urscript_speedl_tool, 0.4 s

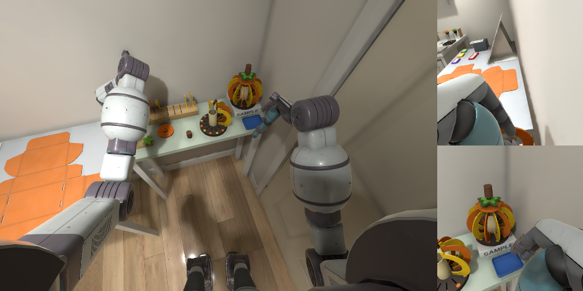R 164 546 433, -47 88 9, 41 12 91, 119, tips 21 -14 152, 30 130 154, 6 130 155. L -459 603 577, -23 93 28, 87 7 49, 0, tips 21 -43 153, 24 -73 155, 9 -55 93. Base. Camera 758, 0 86 51, 100 0 0

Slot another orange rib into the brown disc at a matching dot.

speedl(in_tool([0.000, 0.000, 0.000, 0.00, 0.00, 0.00]), a=5) # right
rq_move(0) # right
set_thumb([0.000, 0.000, 0.000]) # right
set_index([0.000, 0.000, 0.000]) # right
set_middle([0.000, 0.000, 0.000]) # right
speedl(in_tool([-0.008, 0.000, 0.014, 0.01, 0.00, -0.02]), a=5) # left
rq_move(254) # left
set_thumb([0.000, 0.000, 0.000]) # left
set_index([0.000, 0.000, 0.000]) # left
set_middle([0.000, 0.000, 0.000]) # left
set_base([0.000, 0.000, 0.000])
